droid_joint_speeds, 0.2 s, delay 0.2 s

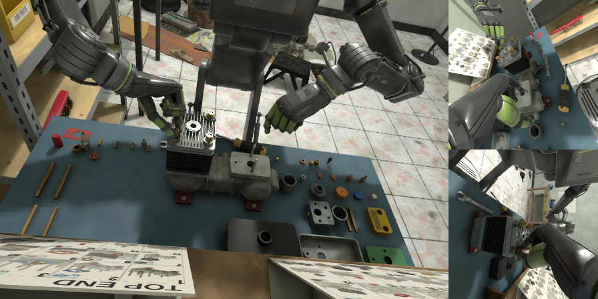R joints 61 57 -63 92 125 -75 -130, 464 -184 221, 41 51 -75, -78 62 0, 0, tips 13 39 124, 17 56 124, 6 45 63, -10 43 55, -21 42 50. L joints 40 40 -46 124 67 -77 -8, 370 72 182, 0 0 -100, -31 95 0, 39, tips 15 -10 124, 15 -84 125, 7 -43 74, -10 -40 66, -21 -39 60. Torso joints 453. Base. Camera 892 -154 662, -66 13 -74, -1 98 18

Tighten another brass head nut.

[-0.06, 0.10, 0.02, 0.19, -0.06, 0.28, 0.25, 1.00, 0.000, -0.007, 0.004, -0.003, 0.007, 0.006, 0.000, 0.000, 0.000, 0.000, 0.000, 0.000, 0.000, 0.000, 0.000, 0.00, 0.00, 0.00, 0.00, 0.00, 0.00, 0.00, 0.59, 0.000, 0.000, 0.000, 0.000, 0.000, 0.000, 0.000, 0.000, 0.000, 0.000, 0.000, 0.000, 0.000, 0.000, 0.000, 0.000, 0.000, 0.000, 0.00]
